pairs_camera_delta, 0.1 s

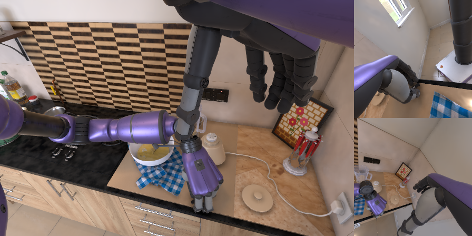R 99 -15 371, 5 78 62, 87 -34 35, 168, tips 26 -19 216, 37 182 218, 7 183 219, -22 184 213, -49 181 180. L 84 355 826, 5 78 63, -39 -56 73, 28, tips 26 -53 218, 41 -107 220, 11 -108 220, -18 -74 103, -39 -70 95. Camera 823, -5 -78 -63

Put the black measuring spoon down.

R: position x=+0 y=+0 z=+0 | L: position x=+0 y=+0 z=+0 grip=+4 thumb thumb_x=+1 thumb_y=+3 thumb_z=+0 index index_x=+0 index_y=-1 index_z=+0 middle middle_x=+0 middle_y=+0 middle_z=+0 ring ring_x=+0 ring_y=+3 ring_z=+9 little little_x=+2 little_y=+3 little_z=+5
